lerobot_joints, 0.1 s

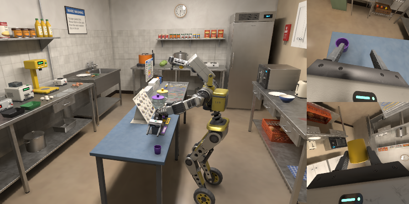R joints 129 24 -136 39 -116 113 87, 504 -507 512, -24 -88 -41, 96 -27 0, 53. L joints 104 79 -129 115 44 -105 -44, 327 538 125, -9 80 -59, 99 11 0, 80. Torso joints 368. Base. Camera -380 1786 875, 46 -83 -32, -88 -48 -2
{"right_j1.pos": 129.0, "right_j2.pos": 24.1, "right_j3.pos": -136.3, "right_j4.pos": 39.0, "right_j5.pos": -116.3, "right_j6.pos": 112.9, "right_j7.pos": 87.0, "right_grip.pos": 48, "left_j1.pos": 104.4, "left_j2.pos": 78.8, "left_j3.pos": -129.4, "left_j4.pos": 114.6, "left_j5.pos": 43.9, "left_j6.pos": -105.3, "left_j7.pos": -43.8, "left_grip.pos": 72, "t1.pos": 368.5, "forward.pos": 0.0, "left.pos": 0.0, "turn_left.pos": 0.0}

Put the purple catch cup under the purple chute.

{"right_j1.pos": 129.1, "right_j2.pos": 23.9, "right_j3.pos": -136.7, "right_j4.pos": 38.7, "right_j5.pos": -116.0, "right_j6.pos": 112.7, "right_j7.pos": 86.8, "right_grip.pos": 39, "left_j1.pos": 93.5, "left_j2.pos": 79.5, "left_j3.pos": -127.0, "left_j4.pos": 113.5, "left_j5.pos": 39.0, "left_j6.pos": -109.3, "left_j7.pos": -36.5, "left_grip.pos": 72, "t1.pos": 367.7, "forward.pos": 0.0, "left.pos": 0.0, "turn_left.pos": 0.0}
